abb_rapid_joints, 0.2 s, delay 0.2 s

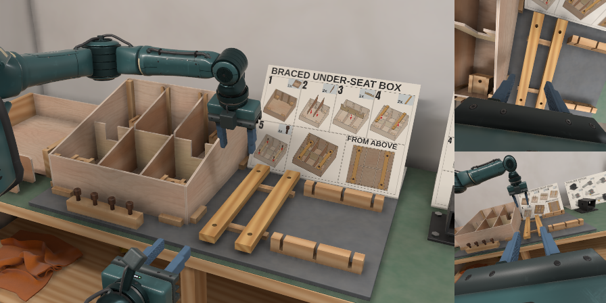R joints 18 52 -62 125 -75 -10 -65, 385 -29 181, 58 82 0, 82 -58 0, 40. L joints 82 44 -80 78 69 -93 87, 576 325 197, 14 21 -97, 82 -58 -1, 60. Torso joints 500. Base. Camera 330 -756 723, 18 88 -44, 98 -20 1
T_ROB_R: MoveAbsJ [18.1,51.6,-61.8,124.8,-75.5,-10.4,-65.0], vmax, fine, tool0;
T_ROB_R: g_MoveTo 39.6;
T_ROB_L: MoveAbsJ [81.6,43.9,-79.6,77.9,68.6,-92.9,87.1], vmax, fine, tool0;
T_ROB_L: g_MoveTo 60.3;
Set_torso [500.4];
Set_base [0.0,0.0,0.0];

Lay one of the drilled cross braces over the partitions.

T_ROB_R: MoveAbsJ [18.2,51.6,-61.9,124.8,-75.3,-10.5,-65.2], vmax, fine, tool0;
T_ROB_L: MoveAbsJ [80.0,44.7,-79.7,78.5,67.9,-91.2,87.5], vmax, fine, tool0;
Set_base [-0.2,0.0,0.0];
